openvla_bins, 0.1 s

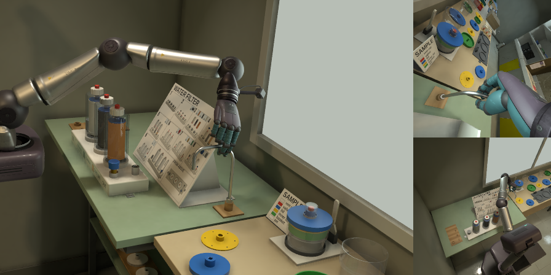R 44 35 1463, -32 90 28, 23 36 -90, 6, tips 15 35 124, 24 56 126, 6 56 126, -10 40 66, -21 39 60. Base. Camera 744, 8 -93 -35

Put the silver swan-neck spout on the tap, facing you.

128 128 128 128 128 128 0 128 129 128 128 128 128 128 128 128 128 128 128 128 128 128 128 128 128
